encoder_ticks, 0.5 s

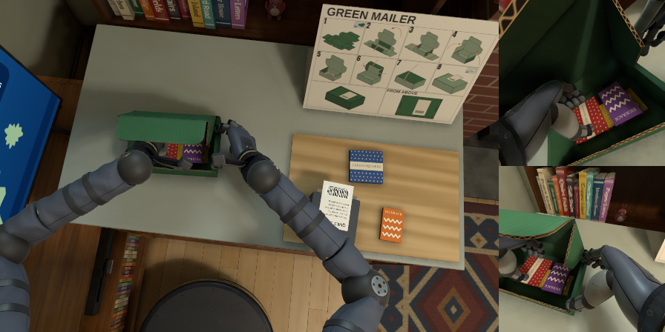R joints 56 28 -64 89 48 -50 68, 626 -11 245, -3 58 -81, 100 0 -4, 83, tips 15 -2 124, 21 96 126, 4 96 125, -13 96 121, -28 97 106. L joints 59 31 -68 92 30 -75 61, 632 127 222, 6 1 -100, -100 -5 -6, 50, tips 15 -15 125, 21 -79 126, 4 -79 125, -12 -80 122, -27 -82 110. Torso joints 652. Base. Camera 351 -127 1214, 24 3 -97, 11 -99 0
2685,2372,1324,3055,2597,1477,2817,83,15,-2,124,21,96,126,4,96,125,-13,96,121,-28,97,106,2723,2401,1274,3098,2384,1200,2741,50,15,-15,125,21,-79,126,4,-79,125,-12,-80,122,-27,-82,110,652,0,0,2048

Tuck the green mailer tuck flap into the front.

2681,2369,1319,3044,2604,1480,2806,69,9,3,124,19,90,126,4,96,126,-13,96,121,-27,97,106,2707,2429,1274,3172,2307,1200,2787,50,15,-14,125,21,-79,126,4,-79,125,-12,-80,121,-27,-82,109,651,0,0,2048
